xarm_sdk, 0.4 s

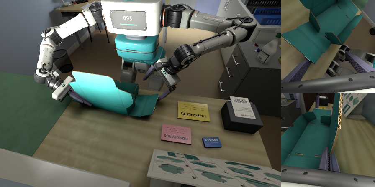R 528 -101 779, -2 82 -58, 100 -1 -4, 2. L 370 190 807, -1 -50 -87, -61 -69 40, 125. Base. Camera 859 323 1335, -62 -25 -74, -31 95 -6
right.set_servo_cartesian([528.0, -101.5, 779.2, -176.1, -54.6, 86.4])
right.set_gripper_position(15)
left.set_servo_cartesian([370.4, 190.3, 807.0, 155.3, -17.3, -33.7])
left.set_gripper_position(829)
base.move(0.0, 0.0, 0.0)

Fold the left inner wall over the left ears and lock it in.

right.set_servo_cartesian([528.3, -98.5, 776.9, -176.3, -52.3, 86.6])
right.set_gripper_position(0)
left.set_servo_cartesian([370.2, 151.5, 822.0, 164.4, -11.3, -36.4])
left.set_gripper_position(828)
base.move(-0.1, -0.1, 0.0)
